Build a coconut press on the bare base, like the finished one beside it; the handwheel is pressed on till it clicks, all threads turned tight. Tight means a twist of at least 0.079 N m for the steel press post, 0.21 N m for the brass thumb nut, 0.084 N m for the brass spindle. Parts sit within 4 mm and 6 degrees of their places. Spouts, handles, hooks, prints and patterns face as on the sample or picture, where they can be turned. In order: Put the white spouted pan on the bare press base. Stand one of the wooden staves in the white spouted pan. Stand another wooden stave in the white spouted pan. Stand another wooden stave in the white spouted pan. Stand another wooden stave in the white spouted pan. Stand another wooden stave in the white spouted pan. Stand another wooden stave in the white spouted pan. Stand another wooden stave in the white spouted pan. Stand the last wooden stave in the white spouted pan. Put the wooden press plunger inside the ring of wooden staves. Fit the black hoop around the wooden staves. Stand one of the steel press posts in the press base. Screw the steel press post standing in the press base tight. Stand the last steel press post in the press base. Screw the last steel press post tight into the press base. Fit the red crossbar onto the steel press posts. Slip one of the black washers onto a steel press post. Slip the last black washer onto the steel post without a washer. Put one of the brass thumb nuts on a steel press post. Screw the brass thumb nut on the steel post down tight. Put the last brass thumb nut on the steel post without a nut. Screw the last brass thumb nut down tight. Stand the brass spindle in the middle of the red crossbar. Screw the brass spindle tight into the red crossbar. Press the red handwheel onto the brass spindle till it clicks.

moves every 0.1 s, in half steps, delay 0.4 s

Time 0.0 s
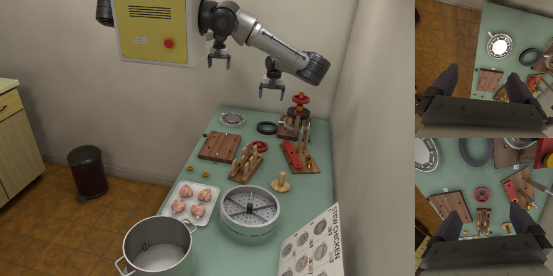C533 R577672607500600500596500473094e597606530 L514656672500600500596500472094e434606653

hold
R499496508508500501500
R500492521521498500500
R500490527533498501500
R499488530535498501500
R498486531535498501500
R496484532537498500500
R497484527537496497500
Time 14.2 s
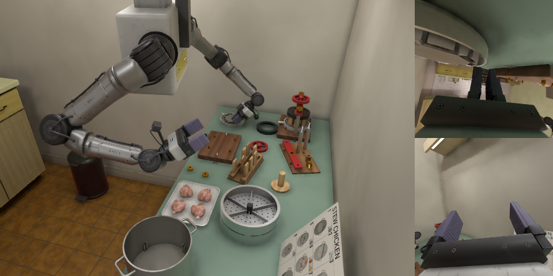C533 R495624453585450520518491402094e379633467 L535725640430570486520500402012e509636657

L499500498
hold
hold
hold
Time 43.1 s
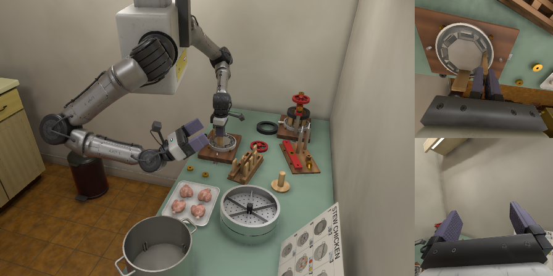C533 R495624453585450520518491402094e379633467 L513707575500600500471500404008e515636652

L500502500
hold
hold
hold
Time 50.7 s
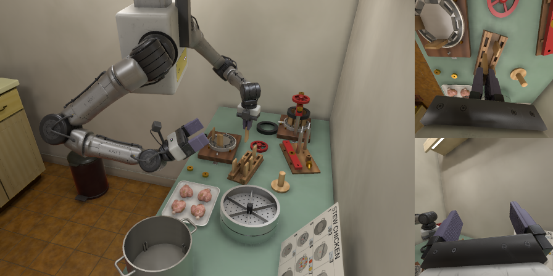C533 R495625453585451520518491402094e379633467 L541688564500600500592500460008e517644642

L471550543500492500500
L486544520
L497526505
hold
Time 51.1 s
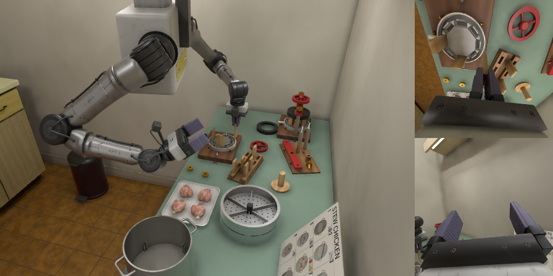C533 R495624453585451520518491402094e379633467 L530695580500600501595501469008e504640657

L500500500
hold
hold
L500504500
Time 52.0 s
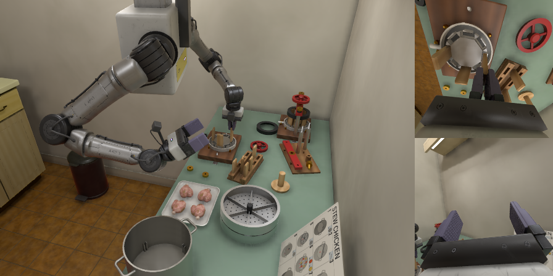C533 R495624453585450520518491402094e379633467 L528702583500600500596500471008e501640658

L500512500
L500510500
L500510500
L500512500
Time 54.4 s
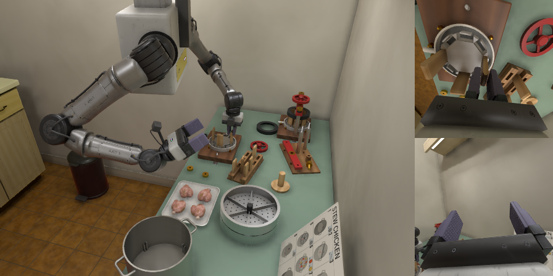C533 R495624453585450520518491402094e379633467 L528709583499600501596501470016e500643656

hold
hold
hold
hold
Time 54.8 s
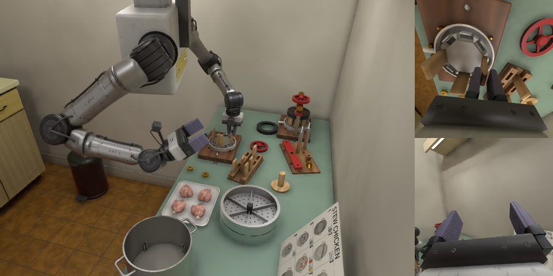C533 R495624453585450520518491402094e379633467 L528709583499600501596501470016e500643656

hold
hold
hold
hold
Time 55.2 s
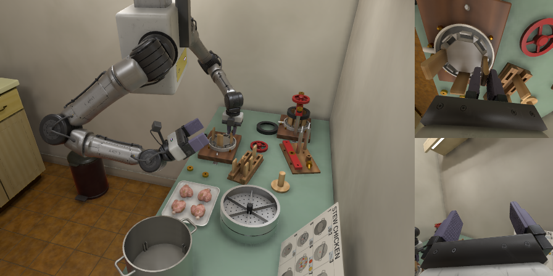C533 R495624453585450520518491402094e379633467 L528709583499600501596501470016e500643656

hold
L500482500e507490505
L499462493e512488505
L501452467500504500500
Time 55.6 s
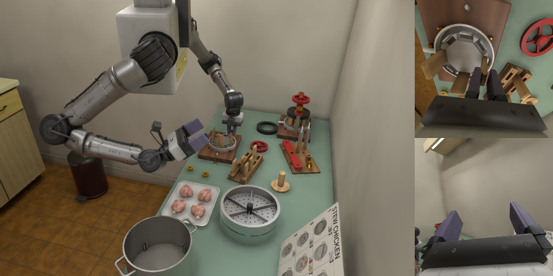C533 R495624453585450520518491402094e379633467 L528709583499600501596501470016e500643656

L501454438500508500500
L500468415499510498500
L501482406500510500500
L501492404500510500500e538538416
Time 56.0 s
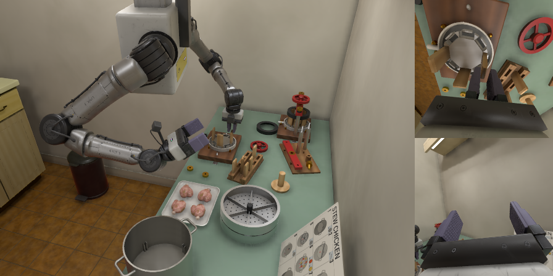C533 R495625453585450520518491402094e379633467 L528702580499600501595501469016e503642656

L501500404500512500500e536532413
L499506405500512500500e529530411
L498514403500512500500e523526411
L501524406499512498500e517524413
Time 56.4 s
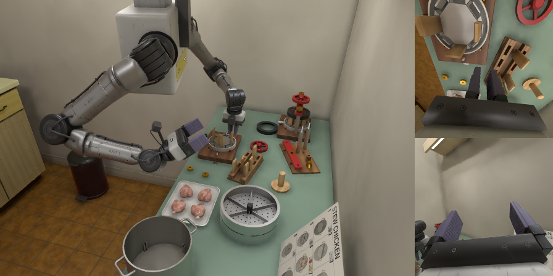C533 R495624453585450520518491402094e379633467 L528697560500600501593500462016e510650640

L500532415497510500500e510520420
L498540440498508501500e503514442
L501540465
L501526486
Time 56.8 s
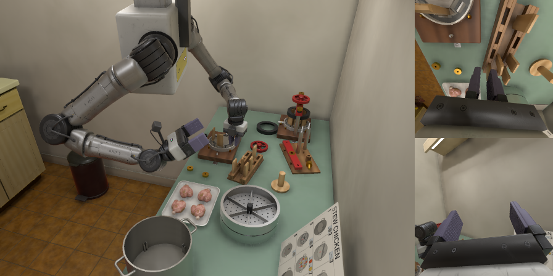C533 R495624453585450520518491402094e379633467 L528700539500600501589500454016e516656620

L499510496
hold
hold
L500514500
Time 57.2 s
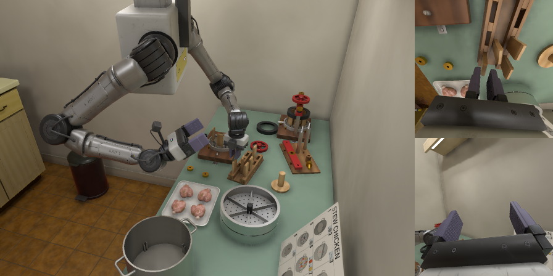C533 R495624453585450520518491402094e379633467 L528708530500600500587500451016e515659610

L500528500
L499530498
L500522500
L500512500
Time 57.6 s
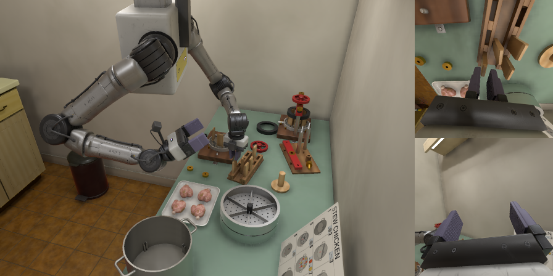C533 R495624453585450520518491402094e379633467 L528709530500600500587500451016e515659610

hold
hold
L500500500500500500484
hold
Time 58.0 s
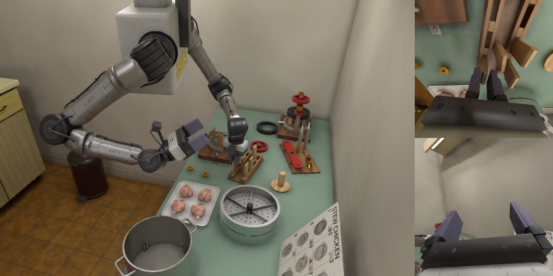C533 R495624453585450520518491402094e379633467 L528714530500600500587500451016e513660610

hold
hold
hold
hold
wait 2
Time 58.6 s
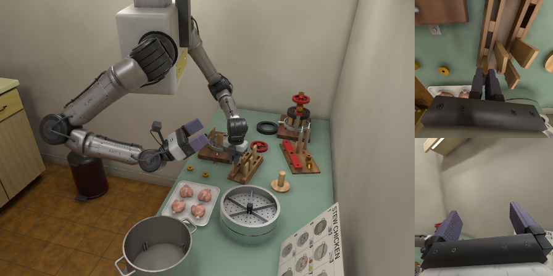C533 R495624453585450520518491402094e379633467 L528714530500600500587500451009e513660610

L500476500
L500450500e515490505
L502424499e524486506
L501406502500502500500e525484505
L499406514500508500500e527480513
L498416531500516500500
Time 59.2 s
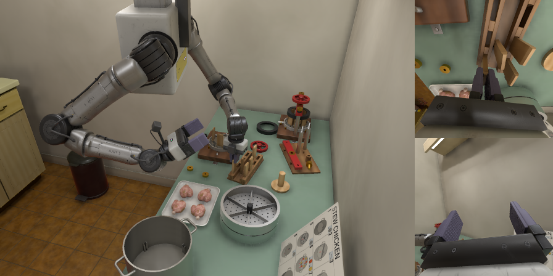C533 R495624453585450520518491402094e379633467 L528709530500600500587500451008e515659611

L494440548501526502500
L493464559503534500500
L491478563500536500500
L493482565500536500500
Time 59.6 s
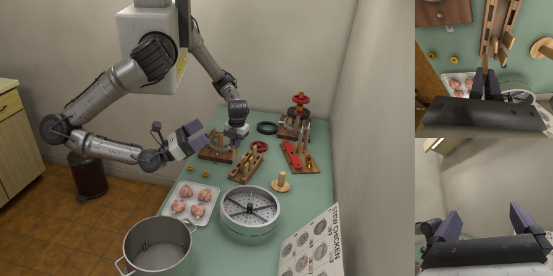C533 R495624453585450520518491402094e379633467 L528689533500600499584499445008e520655614

L493488565501536502500e507462566
L493490562501536502500
L493492562500536500500
L493494562500536500500
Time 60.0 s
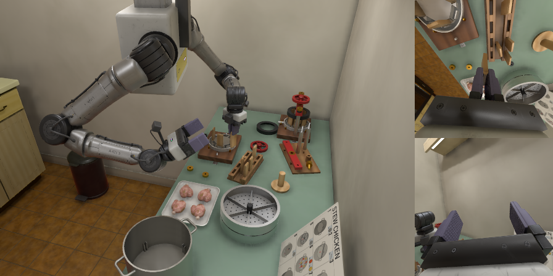C533 R495624453585451520518491402094e379633467 L526683547500600500566500425008e522649628

L494496563500536500500
L494498563500536500500
L491498563501536502500
L491500563501536502500
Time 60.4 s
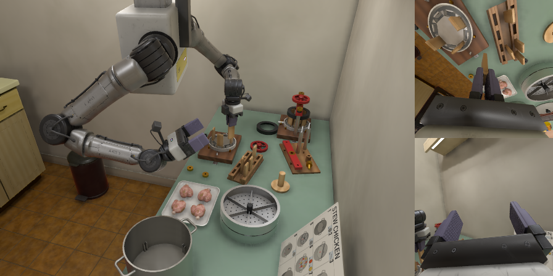C533 R495625453585451520518491402094e379633467 L525681560500600500543500410008e522640642

L493502562500536500500
L493504562500536500500
L493506562500536500500e474448555
L493510565500536500500
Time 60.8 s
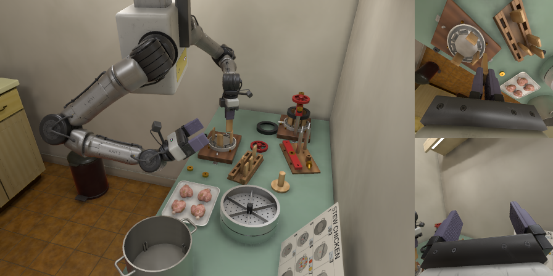C533 R495624453585451520518491402094e379633467 L523681574500600500517500401008e517631656

L493518565500536500500
L493530559500534500500
L494556539500522500500
L497580521500510500500
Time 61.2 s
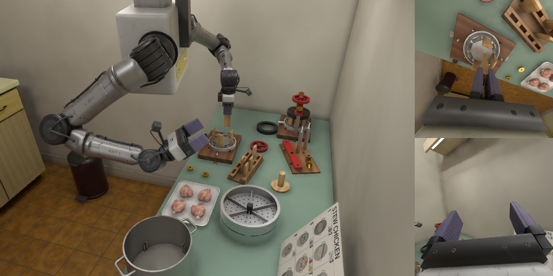C533 R495624453585451520518491402094e379633467 L521682588500600500489500401008e511620668

L498576504500504500500
L500554500500502500500
L500526500
hold
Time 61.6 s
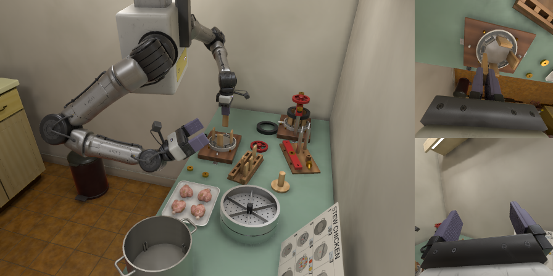C533 R495625453585451520518491402094e379633467 L520694597500600500472500404008e505618672

hold
hold
L500502500
L500506500
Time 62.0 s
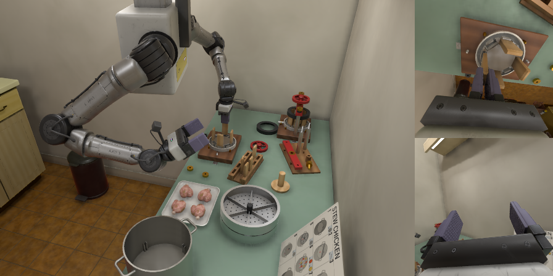C533 R495624453585450520518491402094e379633467 L520701597500600500471500404008e505621670

L500508500502500499500
L500510500
L500512500
L500512500
L500510500
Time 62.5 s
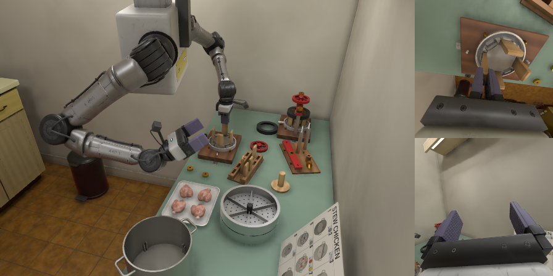C533 R495624453585450520518491402094e379633467 L520702598500600500471500404008e505622670

L500510500
L500510500
L500512500
L500512500
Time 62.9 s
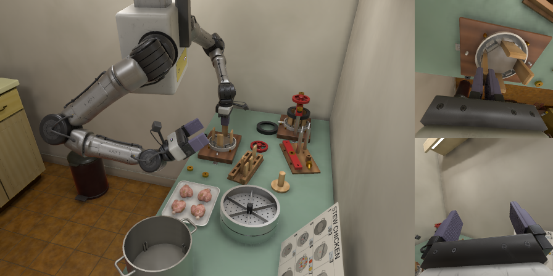C533 R495624453585450520518491402094e379633467 L520705597500600501471501404008e505623669

L500510500
L500510500e507500496
hold
hold
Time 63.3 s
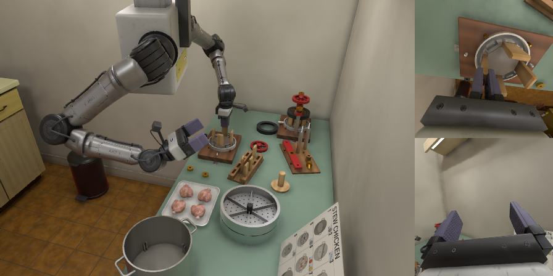C533 R495624453585450520518491402094e379633467 L520708598500600501471501404008e505624669

hold
hold
hold
hold
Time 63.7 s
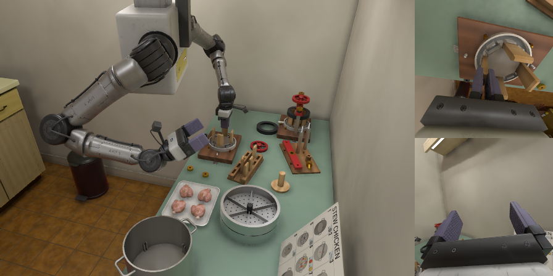C533 R495624453585450520518491402094e379633467 L520709598500600501471501404008e506624668

L500502500500500500510
L500502500500500500508
hold
hold
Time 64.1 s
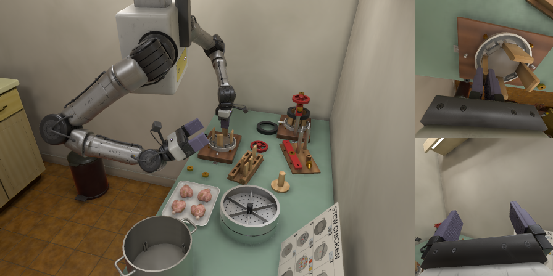C533 R495625453585450520518491402094e379633467 L520709598500600501471501404008e506624668

hold
hold
hold
hold
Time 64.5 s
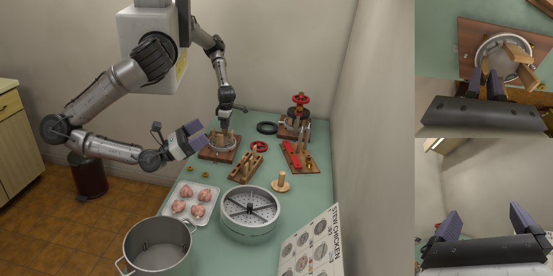C533 R495624453585450520518491402094e379633467 L520709598500600501471501404016e505625668

hold
hold
hold
hold
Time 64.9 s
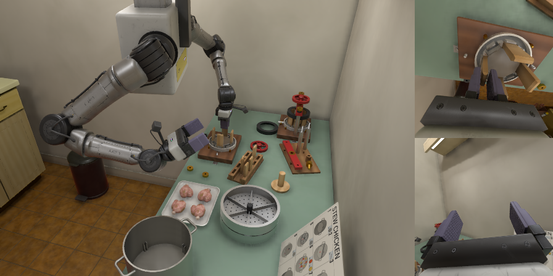C533 R495624453585450520518491402094e379633467 L520709598500600501471501404016e505624668

hold
hold
hold
hold
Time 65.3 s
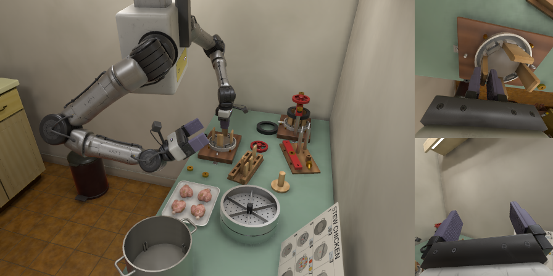C533 R495624453585450520518491402094e379633467 L520709598500600501471501404016e505624668

hold
hold
hold
L502476499500498500511
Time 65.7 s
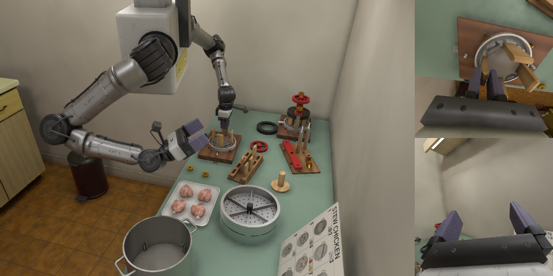C533 R495624453585450520518491402094e379633467 L520709598500600501471501404016e505624668

L503456492500494500500
L513454473500482500500
L520464450500470500500
L526476438500466500500
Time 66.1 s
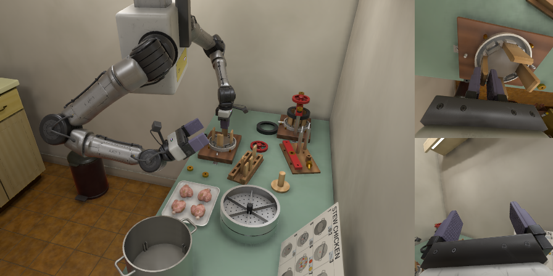C533 R495624453585450520518491402094e379633467 L520707597500600501471501404016e505624669

L526484438500464500500
L525490441500462500500
L524494439500462500500
L526496438500464500500e528534449
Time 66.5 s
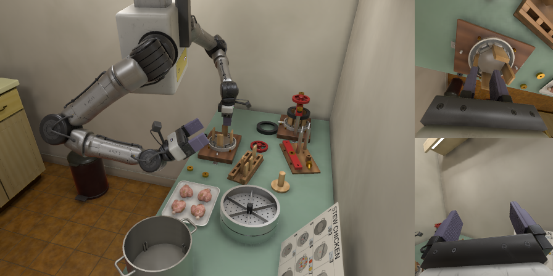C533 R495624453585450520518491402094e379633467 L524699588500600501490501400027e510627664

L527498439500464500500e526532448
L525500441500464500500e521532448
L523502441499464498500e516534446
L524502439499464498500
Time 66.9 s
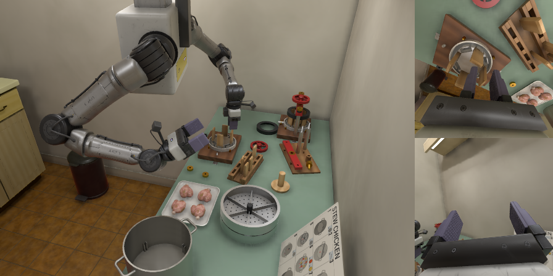C533 R495624453585450520518491402094e379633467 L530697575500600501519501402027e515635653

L527504439500464500500
L525506441500464500500
L525508441500464500500
L525510441499464498500
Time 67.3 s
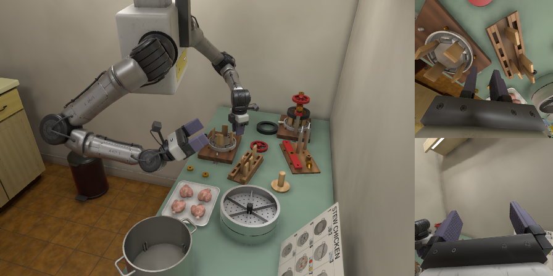C533 R495625453585450520518491402094e379633467 L535697562500600500545500411027e520643641

L525514441499464498500
L524520439500464500500e507520435
L524524442500466500500
L522532452499472498500
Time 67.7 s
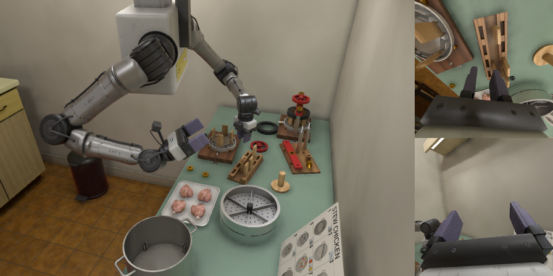C533 R495624453585450520518491402094e379633467 L541699548500600500568500427027e521649628

L514538467499480498500
L505526482500488500500
hold
hold
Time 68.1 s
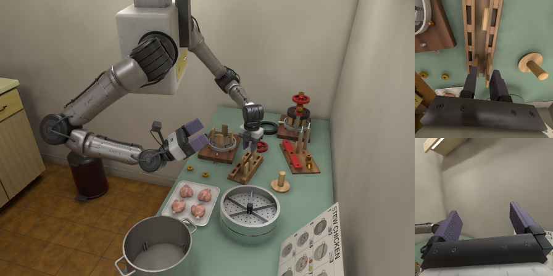C533 R495624453585450520518491402094e379633467 L546705536500600500584500446027e522654614

hold
hold
L501516502
L501530502500502500500
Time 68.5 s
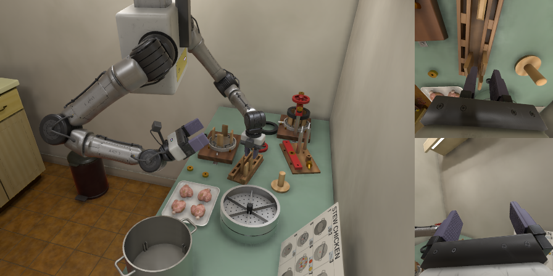C533 R495624453585450520518491402094e379633467 L547708534500600500587500451027e521655611

L498530501
L500522500
L500512500
hold
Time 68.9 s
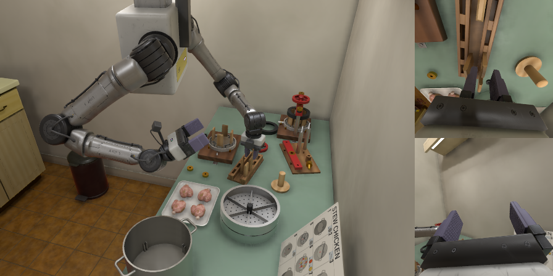C533 R495625453585450520518491402094e379633467 L547711534500600500587500450027e520656610

hold
L500500500500500500473
hold
hold
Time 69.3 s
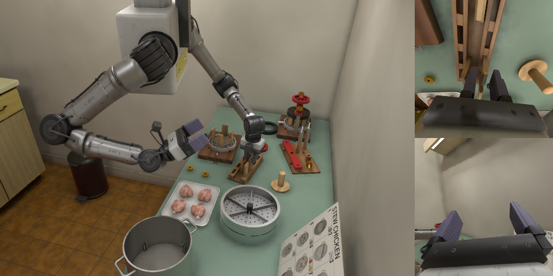C533 R495624453585450520518491402094e379633467 L547714534500600500587500450027e519656610

hold
hold
hold
hold
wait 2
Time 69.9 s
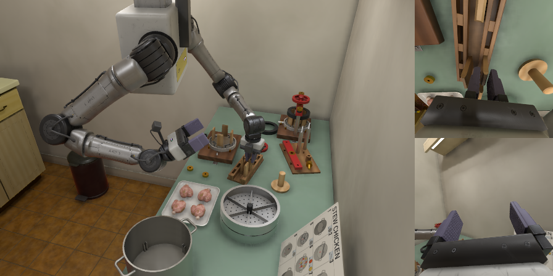C533 R495624453585450520518491402094e379633467 L547714534500600500587500450010e519656610

hold
L500478500
L500452500e514488509
L503426500e523482512
L501406502e526480512
L494400508500502500500e522480516
